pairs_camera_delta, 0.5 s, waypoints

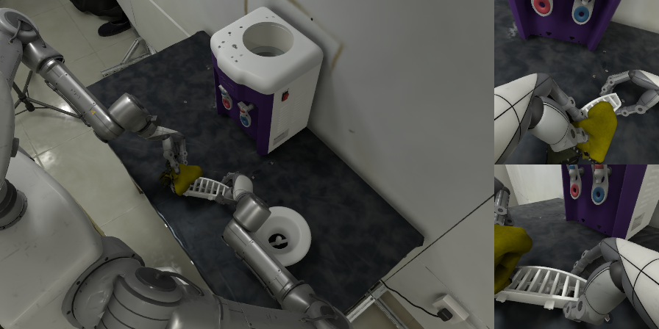R -76 85 1189, -55 27 79, 31 -81 50, 40, tips 14 21 134, 25 79 136, 6 77 135, -11 72 131. L -199 8 1141, 27 94 23, -50 34 -80, 6, tips 15 -32 135, 25 -52 135, 8 -57 138, -11 -49 130. Base. Camera 1088, 1 -52 -85

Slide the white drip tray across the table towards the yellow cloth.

R: position x=+0 y=+0 z=+0 grip=-15 thumb thumb_x=+0 thumb_y=+19 thumb_z=-4 index index_x=-1 index_y=-11 index_z=-2 middle middle_x=+0 middle_y=-5 middle_z=-2 ring ring_x=+0 ring_y=-3 ring_z=-1 | L: position x=-5 y=+27 z=+34 rotation rx=+0.2 ry=-0.4 rz=+0.5 grip=-6 thumb thumb_x=+5 thumb_y=-40 thumb_z=-17 index index_x=-6 index_y=+19 index_z=-10 middle middle_x=-3 middle_y=+16 middle_z=-9 ring ring_x=+0 ring_y=+1 ring_z=-1 | base forward=+0 left=+0 turn_left=+0.0
